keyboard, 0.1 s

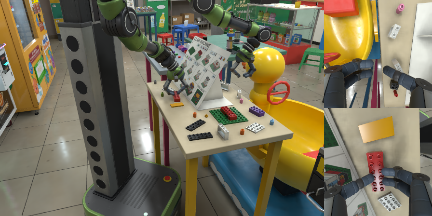R 54 520 1148, 0 100 0, -100 0 -9, 14, tips 0 -16 130, 12 15 131, -12 15 131. L 412 458 1207, 0 100 0, -100 0 -9, 18, tips 0 18 130, 12 -17 130, -12 -17 131. Base. Camera 542, -2 46 89, 100 3 0

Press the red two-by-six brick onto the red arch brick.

R> x14
